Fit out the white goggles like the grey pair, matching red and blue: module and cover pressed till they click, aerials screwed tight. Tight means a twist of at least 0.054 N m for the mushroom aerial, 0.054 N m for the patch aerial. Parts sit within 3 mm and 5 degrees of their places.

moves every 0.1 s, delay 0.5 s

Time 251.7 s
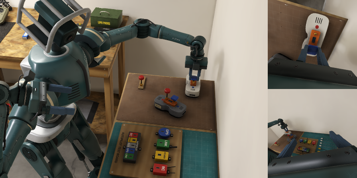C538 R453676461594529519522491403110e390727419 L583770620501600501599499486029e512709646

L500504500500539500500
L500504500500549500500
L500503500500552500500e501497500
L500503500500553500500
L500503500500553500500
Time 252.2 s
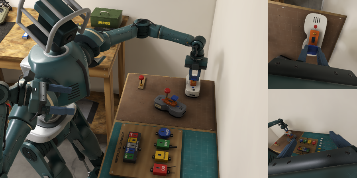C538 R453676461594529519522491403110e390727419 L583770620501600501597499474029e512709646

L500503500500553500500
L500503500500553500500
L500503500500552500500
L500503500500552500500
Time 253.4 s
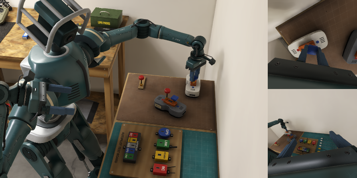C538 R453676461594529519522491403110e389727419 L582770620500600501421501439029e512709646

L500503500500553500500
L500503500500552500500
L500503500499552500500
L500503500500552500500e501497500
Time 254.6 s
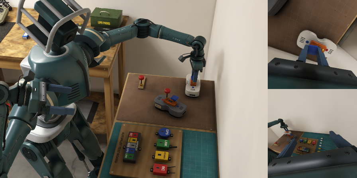C538 R453676461594529519522491403110e390727419 L583770620500600501504499600029e512709646

hold
hold
hold
L499499500499496500500
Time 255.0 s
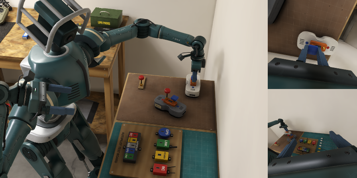C538 R453676461594529519522491403110e390727419 L583770620501600501515499599029e512709646

L500498500499488500500
L500498500500476500500
L500498500500462500500
L500499500500452500500
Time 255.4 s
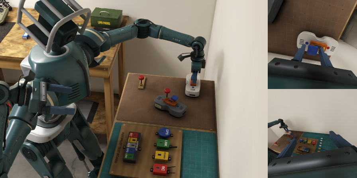C538 R453676461594529519522491403110e390727419 L583771620501600501515499599045e512709646

L500500500500448501500
L500500500500448501500
L500500500500448500500
L500500500500449500500e499497501
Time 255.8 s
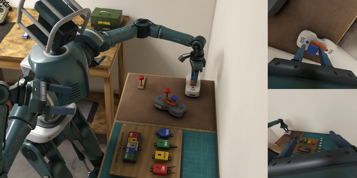C538 R453676461594529519522491403110e389727419 L583770620501600501489499599045e512709646

L500500500500448500500
L500500500500448500500
L500501500500448500500
L500500500500448500500
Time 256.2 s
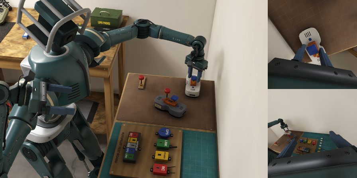C538 R453676461594529519522491403110e389727419 L583770620500600501424499565045e512710646

L500500500500448500500
L500500500500449500500
L500500500500448500500
L500500500500448500500
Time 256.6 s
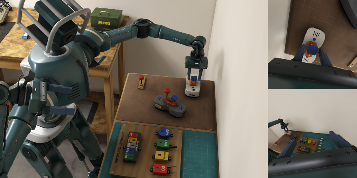C538 R453676461594529519522491403110e390727419 L582770620500600501400500495045e512709646

L500500500500448500500e499497501
L500500500500448500500
L500500500500448500500
L500501500500448500500
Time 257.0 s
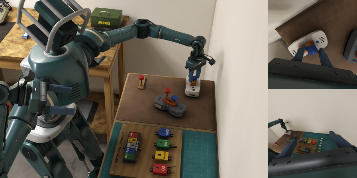C538 R453676461594529519522491403110e390727419 L582770620500600501431501428045e512709646

L500500500500448500500
L500500500500448500500
L500500500500448501500
L500500500500448501500
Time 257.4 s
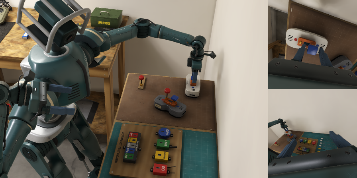C538 R453676461594529519522491403110e389727419 L583770620501600501500501400045e512709646

L500500500500448500500e501496500
L500500500500459500500
L500499500500480500500
L500500500500495500500
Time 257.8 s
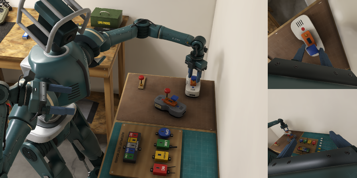C538 R453676461594529519522491403110e389727419 L582770620501600501570500428045e512709646

hold
L500500500500500500479
hold
hold
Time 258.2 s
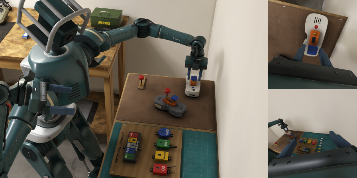C538 R453676461594529519522491403110e390727419 L583770620500600501599500484045e512709646

hold
hold
hold
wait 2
L500501500500504500493
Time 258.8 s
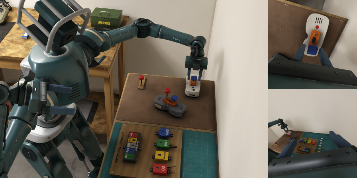C538 R453676461594529519522491403110e390727419 L582770620500600501599500486043e512709646

L500502500500512500504
L500503500500525500500
L500503500500539500500
L500503500500549500500
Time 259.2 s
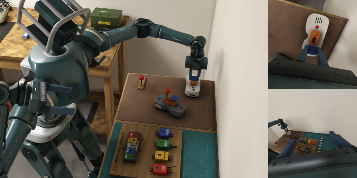C538 R453676461594529519522491403110e390727419 L582770620500600501599500486029e512709646

L500503500500551500500
L500503500500552500500
L500503500499552500500
L500503500499553500500
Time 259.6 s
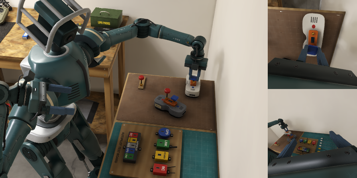C538 R453676461594529519522491403110e390727419 L582770620500600501592500461029e512709646

L500503500499553500500
L500503500499553500500
L500503500499553500500e499499501
L500503500499553500500
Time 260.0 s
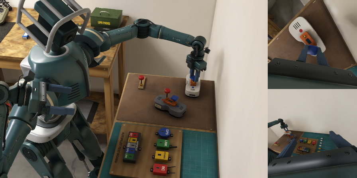C538 R453676461594529519522491403110e390727419 L583770620500600501541501409029e512709646

L500503500499553500500
L500503500499552500500
L500503500499552500500
L500503500499552500500
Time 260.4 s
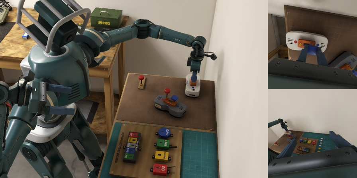C538 R453676461594529519522491403110e390727419 L583770620500600501467501406029e512710646

L500503500499553501500
L500503500499553501500e500497500
L500503500499552500500
L500503500500552500500
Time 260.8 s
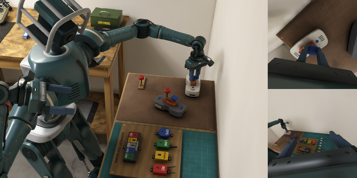C538 R453676461594529519522491403110e390727419 L583770620501600502411501455029e512709646

L500503500500553500500
L500503500500552500500
L500503500500552500500
L500503500500553500500
